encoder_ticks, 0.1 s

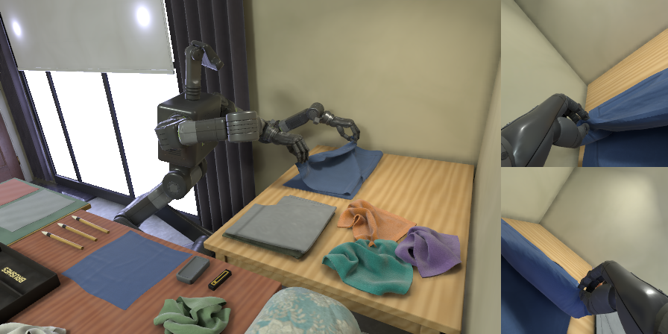R joints 113 20 -107 124 -145 101 -65, 516 -48 896, 46 -8 -89, 87 -16 46, 0, tips 16 49 120, 23 59 126, 4 55 125, -12 50 122, -28 51 109. L joints 53 35 -20 89 34 -57 11, 699 295 853, 43 -5 -90, -89 12 -43, 0, tips 15 -49 120, 22 -60 126, 2 -58 126, -13 -51 122, -28 -53 109. Torso joints 173. Base. Camera 694 -1288 1413, -28 88 -40, 96 27 -7
3337,2278,832,3456,394,3200,1309,0,16,49,120,23,59,126,4,55,125,-12,50,122,-28,51,109,2646,2442,1819,3063,2435,1402,2175,0,15,-49,120,22,-60,126,2,-58,126,-13,-51,122,-28,-53,109,173,0,0,2048

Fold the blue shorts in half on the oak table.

3342,2230,764,3473,378,3226,1400,0,21,78,101,20,33,114,5,43,119,-12,51,122,-27,52,109,2609,2445,1830,3077,2420,1449,2178,0,21,-78,102,20,-33,113,5,-45,119,-12,-51,121,-28,-53,109,173,0,0,2048
